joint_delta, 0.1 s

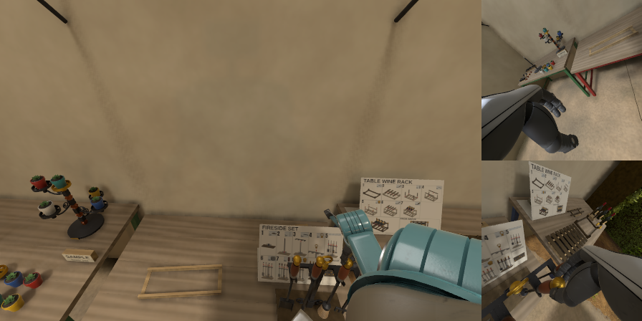R joints -20 12 47 110 -2 -99 79, 129 -568 1077, 11 16 -98, -52 -83 -19, 19, tips 14 29 124, 21 63 125, 4 63 125. L joints -63 33 12 104 48 -8 -13, 95 420 983, 0 0 -100, -100 0 0, 49, tips 15 -15 124, 21 -79 126, 4 -79 125. Torso joints 626. Base. Head -41 33. Camera 79 -58 1705, 64 -55 -54, -65 -76 0

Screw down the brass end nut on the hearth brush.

R615486540437398381668485t502513496i500493498m500496498 Lt500501500i500500500m500500500 B500500500 E500500
